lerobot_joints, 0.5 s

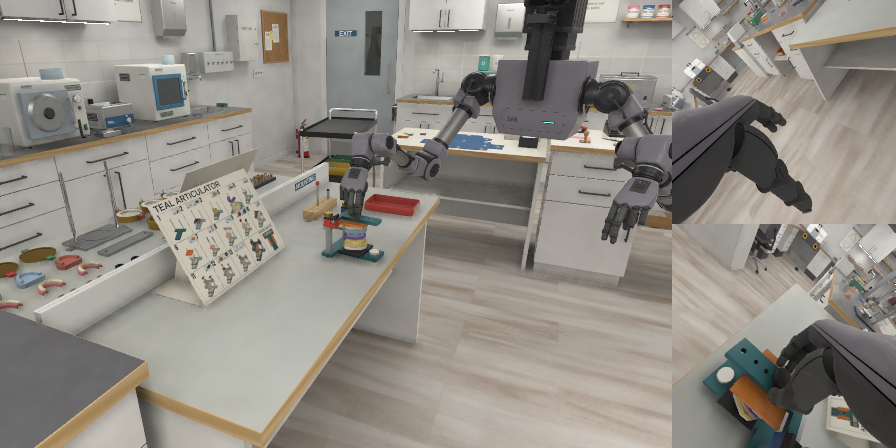R joints 33 14 87 26 -84 -18, 629 -334 153, 1 -1 -100, 94 33 1, 31, tips 15 24 124, 23 70 125, 5 70 125, -11 40 65, -27 38 58. L joints 7 41 129 40 -89 16, 470 360 214, 0 0 -100, -98 17 0, 96, tips 15 10 124, 26 -103 125, 5 -104 125, -11 -40 66, -27 -37 59. Torso joints 733. Base. Camera 1729 465 650, -72 -58 -37, -63 78 0
{"right_j1.pos": 32.7, "right_j2.pos": 14.4, "right_j3.pos": 86.9, "right_j4.pos": 25.8, "right_j5.pos": -83.9, "right_j6.pos": -18.1, "right_grip.pos": 32, "right_thumb_x.pos": 15.1, "right_thumb_y.pos": 23.8, "right_thumb_z.pos": 124.2, "right_index_x.pos": 22.5, "right_index_y.pos": 70.1, "right_index_z.pos": 125.4, "right_middle_x.pos": 5.0, "right_middle_y.pos": 69.8, "right_middle_z.pos": 125.1, "right_ring_x.pos": -11.3, "right_ring_y.pos": 39.8, "right_ring_z.pos": 64.9, "right_little_x.pos": -27.1, "right_little_y.pos": 38.0, "right_little_z.pos": 58.2, "left_j1.pos": 7.0, "left_j2.pos": 40.6, "left_j3.pos": 128.6, "left_j4.pos": 40.0, "left_j5.pos": -88.7, "left_j6.pos": 15.9, "left_grip.pos": 100, "left_thumb_x.pos": 14.8, "left_thumb_y.pos": 10.0, "left_thumb_z.pos": 123.7, "left_index_x.pos": 25.7, "left_index_y.pos": -103.3, "left_index_z.pos": 124.8, "left_middle_x.pos": 5.0, "left_middle_y.pos": -104.0, "left_middle_z.pos": 125.4, "left_ring_x.pos": -11.3, "left_ring_y.pos": -40.0, "left_ring_z.pos": 65.7, "left_little_x.pos": -27.0, "left_little_y.pos": -37.4, "left_little_z.pos": 59.4, "t1.pos": 732.7, "forward.pos": 0.0, "left.pos": 0.0, "turn_left.pos": 0.0}

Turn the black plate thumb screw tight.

{"right_j1.pos": 54.0, "right_j2.pos": 17.7, "right_j3.pos": 51.3, "right_j4.pos": 49.6, "right_j5.pos": -102.6, "right_j6.pos": -79.5, "right_grip.pos": 33, "right_thumb_x.pos": 15.1, "right_thumb_y.pos": 23.5, "right_thumb_z.pos": 124.3, "right_index_x.pos": 22.3, "right_index_y.pos": 70.2, "right_index_z.pos": 125.3, "right_middle_x.pos": 5.0, "right_middle_y.pos": 69.9, "right_middle_z.pos": 125.1, "right_ring_x.pos": -11.5, "right_ring_y.pos": 39.7, "right_ring_z.pos": 65.5, "right_little_x.pos": -27.2, "right_little_y.pos": 38.0, "right_little_z.pos": 58.6, "left_j1.pos": 7.0, "left_j2.pos": 40.5, "left_j3.pos": 128.6, "left_j4.pos": 39.9, "left_j5.pos": -88.8, "left_j6.pos": 15.9, "left_grip.pos": 100, "left_thumb_x.pos": 14.9, "left_thumb_y.pos": 10.2, "left_thumb_z.pos": 123.8, "left_index_x.pos": 25.8, "left_index_y.pos": -103.3, "left_index_z.pos": 124.8, "left_middle_x.pos": 5.0, "left_middle_y.pos": -104.5, "left_middle_z.pos": 125.4, "left_ring_x.pos": -11.4, "left_ring_y.pos": -40.0, "left_ring_z.pos": 65.8, "left_little_x.pos": -27.4, "left_little_y.pos": -37.8, "left_little_z.pos": 59.0, "t1.pos": 732.7, "forward.pos": 0.0, "left.pos": 0.0, "turn_left.pos": 0.0}
